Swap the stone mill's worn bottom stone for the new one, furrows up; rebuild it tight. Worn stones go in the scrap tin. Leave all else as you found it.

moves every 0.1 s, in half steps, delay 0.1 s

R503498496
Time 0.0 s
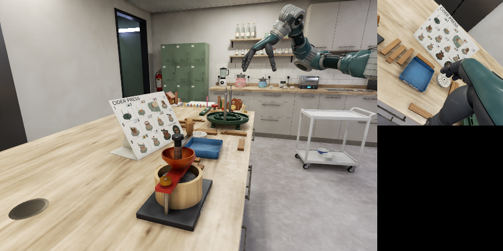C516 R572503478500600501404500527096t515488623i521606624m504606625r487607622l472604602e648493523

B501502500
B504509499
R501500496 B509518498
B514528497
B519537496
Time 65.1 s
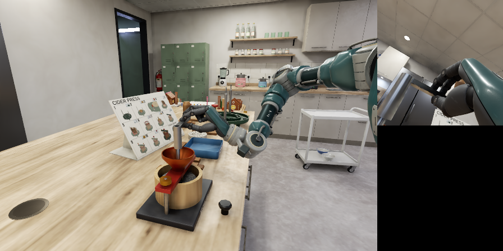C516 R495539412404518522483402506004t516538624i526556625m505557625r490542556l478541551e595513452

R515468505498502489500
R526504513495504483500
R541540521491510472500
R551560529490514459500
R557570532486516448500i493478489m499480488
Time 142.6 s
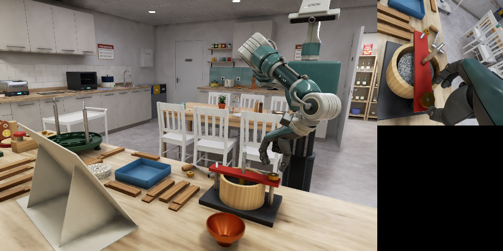C513 R563569418500600501447500585043t515518624i524575625m506576625r490540566l479539560e555484466

hold
R504500504
R504500504
hold
hold
R502510496
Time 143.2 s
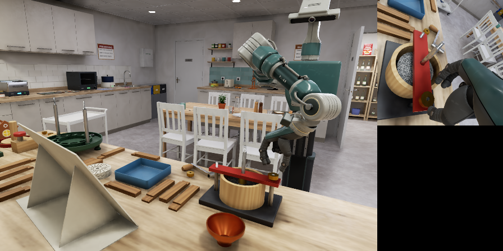C513 R563570419500600501447500585043t515518624i524575625m506576625r490540566l479539560e555484466

R502522492
R502530492
R502528494e500532492
R502524498
R502518502
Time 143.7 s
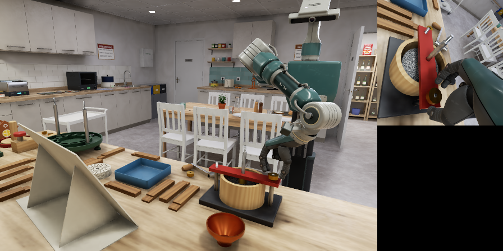C513 R563576417500600501447499585043t515518624i524575625m506576625r490540566l479539560e555489464

R502510502
R504504502
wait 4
R502498500
hold
hold
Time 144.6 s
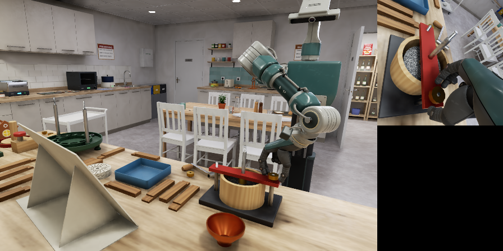C513 R563578417500600501447500585043t515518624i524575625m506576625r490540566l479539560e555491464

hold
R502498502t500505500i500495500m500494500
Rt500511500i500489500m500489500
Rt500506499i500498500m500497499r500500499l500500499
Rt502520495i499491498m499491497r500500497l500501498
Rt504532487i498486495m499485493l500500497
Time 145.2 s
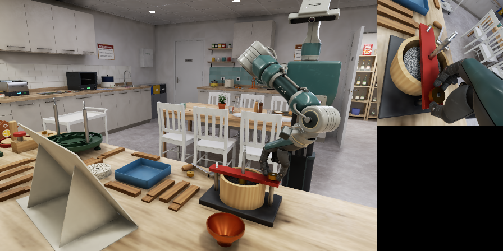C513 R563577417500600501447500585029t515526624i524569625m506570625r490540566l479539559e555491464

Rt504532487i498484495m499484493r500500497l501500497
Rt503528489i498486496m500485494r500500497l501501497
R502498502t503527490i498486496l501501497
Rr500500497
Rr500500497l500500498
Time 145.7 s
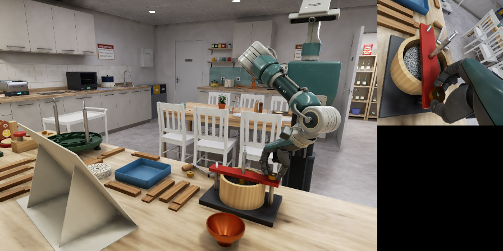C513 R563577417500600501447499585023t515529623i524567624m506568624r490540561l479540555e555491464

hold
R502498502500476500500t502525490i498487496m500486495r499501497l500500498e492502504
R502500504500432500500e478496512
R502500504500398498500t502524491i498488496m500487495l500501498e460494524
R500500504500384498500t502526490m500487495r500501499e444504532
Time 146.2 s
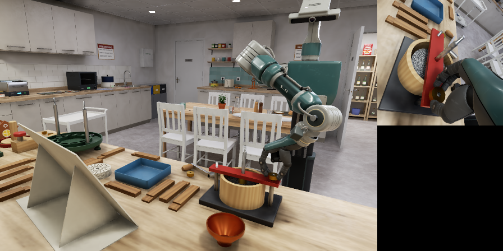C513 R563577417500600501425500566023t515529623i524566624m506567624r490541557l479540552e553491465

R500500502500384498500t502529488i498486496m500485494l500501499e426522544
R500500502500384498500t503533486i497484495m500484493r500501499e420532552
R500502500498384498500t503534485m500483493r500501499l500501500
R500502500498382498500
R500502500500382500500t503533486i498485495m500484494r500501499
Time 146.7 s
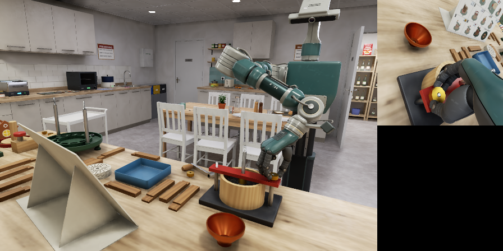C513 R563577417500600500405500470022t516529623i523566624m506567624r490542556l478542551e536493476

R500502500500384500500t502531487i498486496m500485495e436486578
R500502500500384498500t501530488i499487496m500486495e442484582
R502504500500384496500t501529489i499489497m500487495
R502504500500392496500t500527490i499490497m500488496e466482564
R502504500500406498500t500525491m500489496
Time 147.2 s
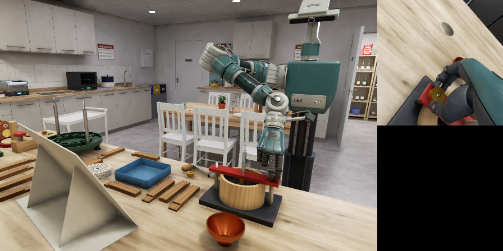C513 R563577418499600500475500403022t516528624i524565625m506567625r490543556l478542551e521489495

R504504500500418498500t500523492i498491497m500490496e506458512
R504504500502432498500t500522493i498492498
R502504500500450498500t500523492
R502504498500464498500t501526490i498491497m500489496e516480488
R504504498500470498500t501529489i498490497m500488496
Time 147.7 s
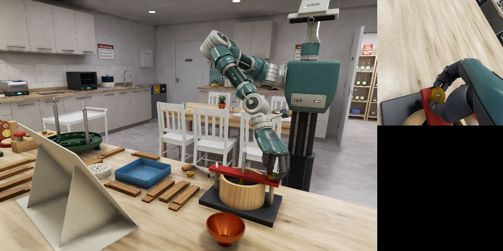C513 R563577418499600499535500406023t515528624i524565625m506567624r490543556l478542551e523478498

R504504498500470498500t502531487i498488496m500487495
R506502498500468498500t502533486m500486495
R506502498500468498500i499488496e462588528
R506502498500466498500
R506502498500452498500t502532487m499487495
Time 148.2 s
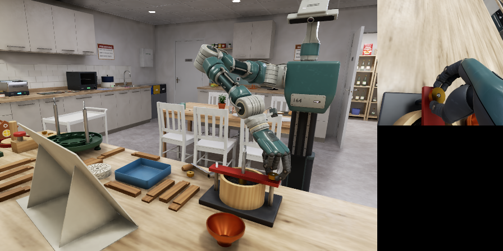C513 R562577417499600499559500419023t515528624i524564624m507566624r490543556l478542551e517490502

R506500498500436498500t501530488i498490497m499488495
R506500496500422496500t501528489i498491497m499489496
R506500496502408496500t500526490e522564452
R506498496500394496500t500525491i498492498m500490497
R508498496500384496500e554530414
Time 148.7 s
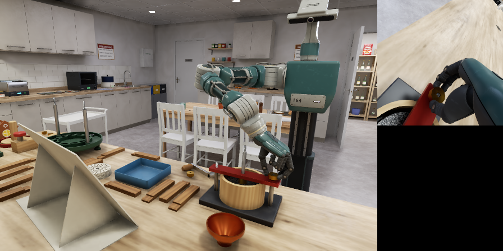C513 R562577418499600499596501470023t516528624i524565624m505566624r490543556l478542551e516508499

R508498496500382496500e569518402
R508498496502382498500t498524491m501491496e579512404
R508498496502382498500i498490497e584510410
R506498496500382498500t497525491i498489497m500490496e584498418
R506496496500388498500t498528489i498487496m500488495
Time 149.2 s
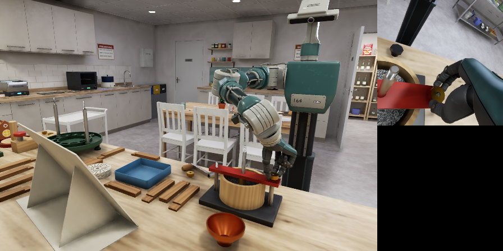C513 R562577417501600499568500574023t517529623i524567625m506567625r490543556l478542551e536512474

R508496498502424498500t498530488i498485495m500485494
R508498498502466500500t498528488
hold
Rt498527489i497486495m499485494
Rt499522492i498489497m499488496
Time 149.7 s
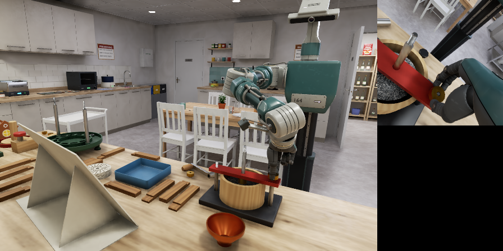C513 R562577417501600500539500592022t516530623i524567625m506568625r490543556l478542551e542512470

Rt499509498i499496499m500495499
R508498500500502500500t501500500i500501500m501500500
R508498500500504500500t500499500i500501500m501501500
R508498500500512500500t500499500i500501500m500502500
R506498500500550500500t499498500i500501500m500502500
R504500502500592500500t499494500i500504500m500505500r500500501l500500501e448508544
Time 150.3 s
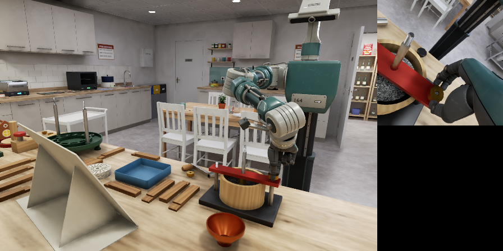C513 R563577417500600500544500590027t517528624i525570625m507570625r490543556l478542551e542512470

R502500504500620500500t499492500i499506500m500503500r500498504l501498503
R502500506500628500500t499494500i499504500r500499504l501497504e416500584
R504500504500628500500i499501500r500498506l500499504
R506498502500628502500t500499501r500499505l500499502e427480598
R506498502500622500500r500500504l500500502
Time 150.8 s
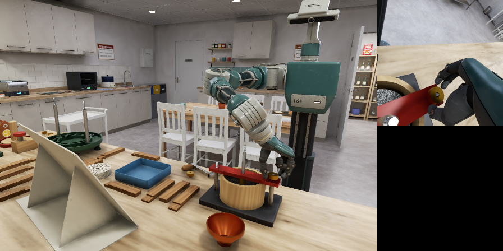C513 R562577417500600499600500508039t515520624i524575625m507574625r490541561l478540555e524512487

R506500502500616500500r500500502
R504502502500600498500r500500502l500500502e474456552
R504498500500580498500
R504500500500564500500r500500502l500500502
R504502500500558502500e514424494
